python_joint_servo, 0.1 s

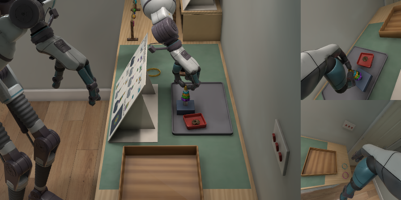R joints 103 58 -46 108 -113 96 -141, 729 -328 421, 0 0 -100, 100 0 0, 119, tips 21 -14 152, 30 130 154, 6 130 155. L joints 136 51 -129 105 58 -46 70, 786 266 115, -1 2 -100, -100 3 1, 2, tips 24 -41 133, 27 -72 135, 9 -55 81. Torso joints 451. Base. Camera 1518 -1173 1150, -44 70 -56, 85 52 -2
right.servo_j([1.804, 1.007, -0.803, 1.885, -1.977, 1.683, -2.460])
right.gripper.move(0.119)
right.move_thumb(0.021, -0.014, 0.152)
right.move_index(0.030, 0.130, 0.154)
right.move_middle(0.006, 0.130, 0.155)
left.servo_j([2.375, 0.884, -2.247, 1.837, 1.016, -0.796, 1.219])
left.gripper.move(0.002)
left.move_thumb(0.024, -0.041, 0.133)
left.move_index(0.027, -0.072, 0.135)
left.move_middle(0.009, -0.055, 0.081)
torso.move(0.451)
base.move(0.000, 0.000, 0.000)

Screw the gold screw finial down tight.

right.servo_j([1.802, 1.007, -0.804, 1.884, -1.978, 1.682, -2.460])
left.servo_j([2.416, 0.892, -2.321, 1.782, 1.241, -0.560, 0.789])
left.gripper.move(0.000)
left.move_thumb(0.026, -0.048, 0.130)
left.move_index(0.028, -0.068, 0.133)
left.move_middle(0.009, -0.055, 0.079)
